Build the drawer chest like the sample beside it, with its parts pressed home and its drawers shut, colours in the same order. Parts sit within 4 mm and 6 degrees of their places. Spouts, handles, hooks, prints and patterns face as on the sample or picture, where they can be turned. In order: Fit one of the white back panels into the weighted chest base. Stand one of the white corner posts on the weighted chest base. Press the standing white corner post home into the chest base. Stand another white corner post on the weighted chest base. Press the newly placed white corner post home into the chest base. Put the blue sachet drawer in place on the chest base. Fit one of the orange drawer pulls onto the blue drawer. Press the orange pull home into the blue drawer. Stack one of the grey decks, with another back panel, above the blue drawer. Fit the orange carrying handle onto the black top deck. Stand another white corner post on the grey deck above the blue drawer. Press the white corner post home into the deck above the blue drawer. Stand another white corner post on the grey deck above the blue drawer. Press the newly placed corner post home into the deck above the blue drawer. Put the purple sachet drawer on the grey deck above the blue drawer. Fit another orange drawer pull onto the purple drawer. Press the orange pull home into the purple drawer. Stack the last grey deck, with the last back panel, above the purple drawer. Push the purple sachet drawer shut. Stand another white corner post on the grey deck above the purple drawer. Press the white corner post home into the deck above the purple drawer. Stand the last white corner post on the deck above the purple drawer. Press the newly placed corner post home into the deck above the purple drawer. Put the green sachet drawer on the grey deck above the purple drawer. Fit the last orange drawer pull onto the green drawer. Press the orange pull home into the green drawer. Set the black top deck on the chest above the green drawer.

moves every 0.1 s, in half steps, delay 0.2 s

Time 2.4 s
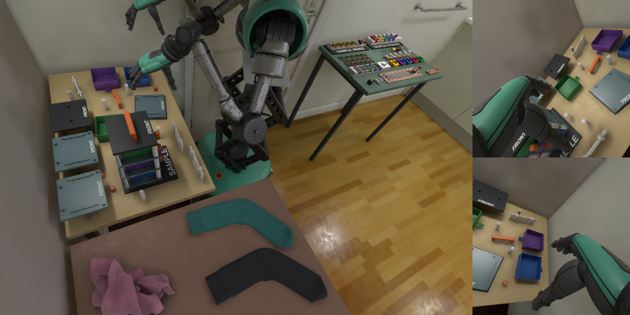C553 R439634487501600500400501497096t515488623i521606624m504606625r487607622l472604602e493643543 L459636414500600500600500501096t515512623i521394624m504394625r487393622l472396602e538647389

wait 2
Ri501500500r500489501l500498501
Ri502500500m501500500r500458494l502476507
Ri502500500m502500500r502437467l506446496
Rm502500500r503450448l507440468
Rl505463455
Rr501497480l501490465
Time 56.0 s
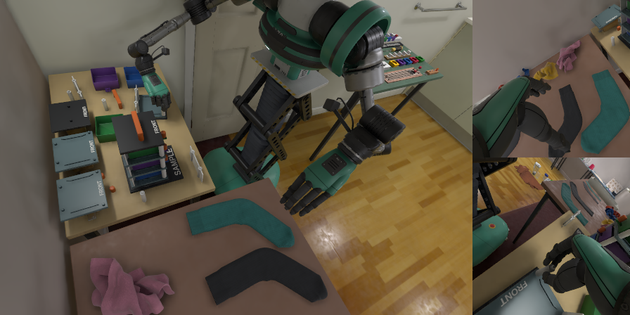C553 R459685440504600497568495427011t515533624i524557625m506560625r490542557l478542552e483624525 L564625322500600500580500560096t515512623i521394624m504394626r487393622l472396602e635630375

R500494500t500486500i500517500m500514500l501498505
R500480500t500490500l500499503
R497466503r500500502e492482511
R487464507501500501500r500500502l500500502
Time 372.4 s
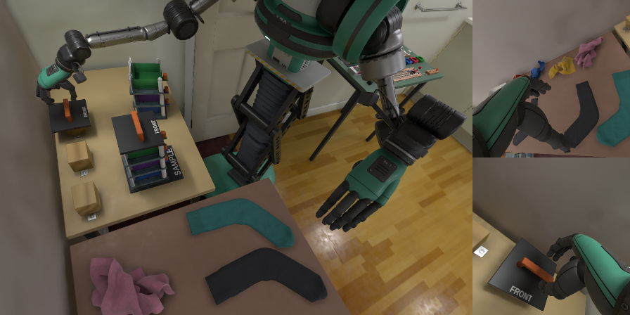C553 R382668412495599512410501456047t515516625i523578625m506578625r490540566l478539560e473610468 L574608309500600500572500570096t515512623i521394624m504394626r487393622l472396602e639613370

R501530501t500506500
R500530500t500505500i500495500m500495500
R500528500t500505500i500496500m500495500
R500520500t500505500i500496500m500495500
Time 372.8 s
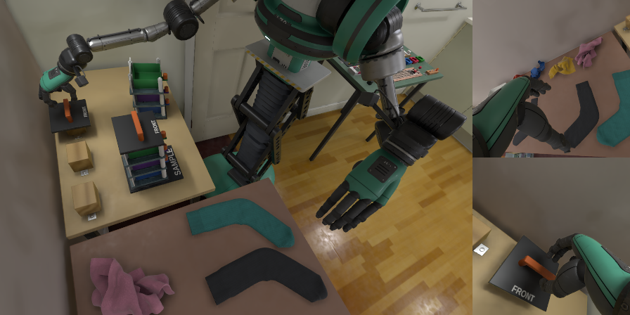C553 R382673412495599513410501455036t515522625i523573625m506573625r490540566l478539560e473609467 L574608309500600500572500570096t515512623i521394624m504394626r487393622l472396602e639613370

R500514500t500505499i500496500m500495500
R500508500t500505499i500496500m500495500
Rt500505500i500496500m500495500
Rt500503500i500495500m500495500
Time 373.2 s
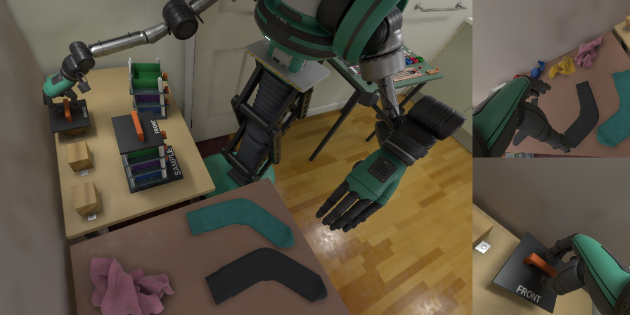C553 R382677412495599512410501455025t515528624i523568625m506567625r490540566l478539560e473608466 L574608309500600500572500570096t515512623i521394624m504394626r487393622l472396602e639613370

Rt500503500i500495500m500495500
Rt500504500i500495500m500495500
Ri500495500m500495500
Rt500499500i500495500m501500500
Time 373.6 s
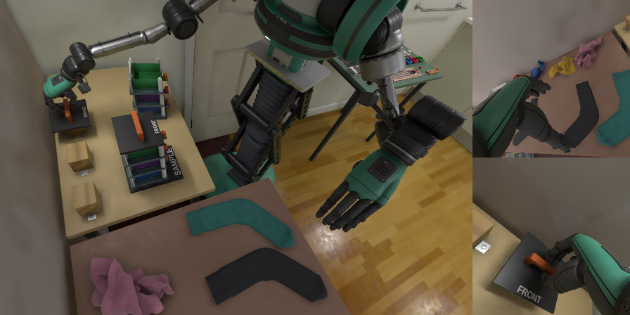C553 R382677412494599512410501455015t515532624i523562625m506561625r490540566l478539560e473608465 L574608309500600500572500570096t515512623i521394624m504394626r487393622l472396602e639613370

Rt500503499i500498499m500498499
Rt501513496i499496498m500494497r500500498l501501498
Rt502522493i498492497m499490496r500500497
Rt502523491i498490496m499489495l501500497
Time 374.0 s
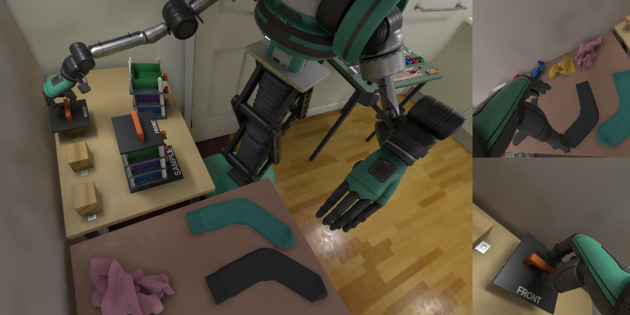C553 R382677412494599512410501455012t515532624i524559625m506559625r490540566l478539560e473608466 L574608309500600500572500570096t515512623i521394624m504394626r487393622l472396602e639613370

R500496500r500500497l500500497
R500478500i499489496r500500497
R501454501t502521492r500500497l500500498
R506428503500502500500r500500497l501501498
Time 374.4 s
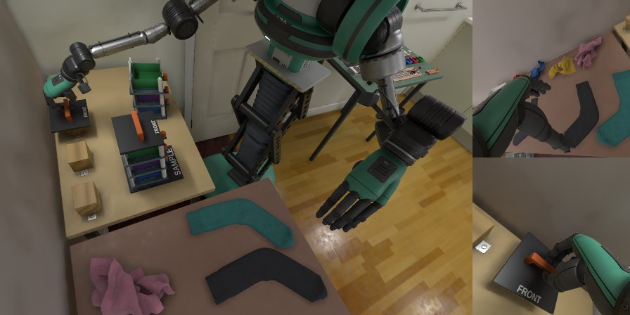C553 R382676412495599513410501455009t516535624i523560625m506559625r490540562l479540556e473609466 L574608309500600500572500570096t515512623i521394624m504394626r487393622l472396602e639613370

R513410507
R534406517r500501497l500501498
R555412527501502499500
R571422537501506499500
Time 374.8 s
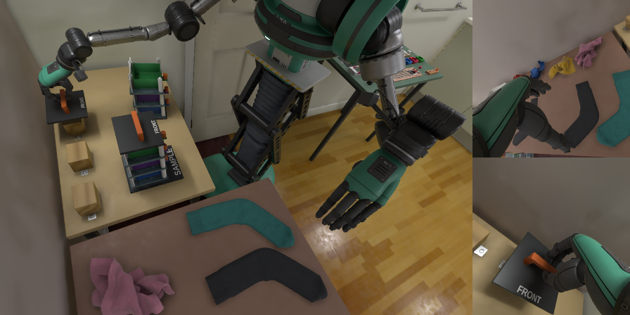C553 R384660413494599512410500456009t515535624i524559625m506559625r491540559l479541554e476614472 L574608309500600500572500570096t515512623i521394624m504394626r487393622l472396602e639613370

R578430541501506499500r499501498l500501498
R582438545501506499500
R582442548500508497500
R584450555501512499500r500502499
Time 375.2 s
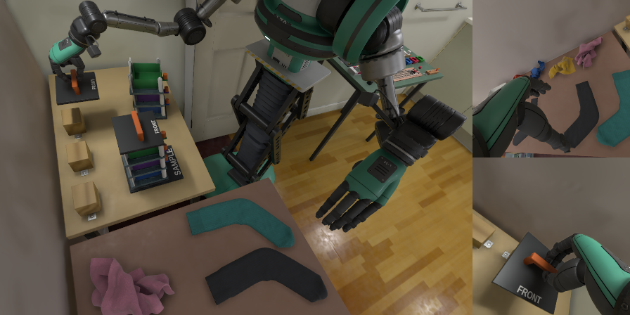C553 R399645421495599513409500460009t515535624i524559625m506559625r490541557l479541551e483622483 L574608309500600500572500569096t515512623i521394624m504394626r487393622l472396602e639613369

R584458561501514499500
R585468565501514499500
R588476565503514497500
R591482562503512497500
